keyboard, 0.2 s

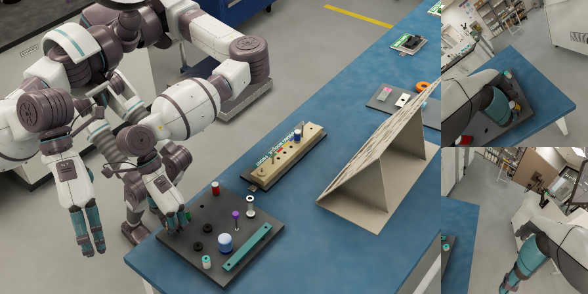R -329 820 671, 1 100 1, 30 1 -95, 119, tips 21 -14 152, 30 130 154, 6 130 155. L -210 1066 845, -2 100 0, -71 -1 70, 10, tips 22 -42 152, 34 -72 155, 9 -72 154. Base. Camera 1116, -5 68 73, 100 7 0

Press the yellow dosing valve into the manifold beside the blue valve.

L> r12 w1 x10 index 0 2 0 middle 0 1 0
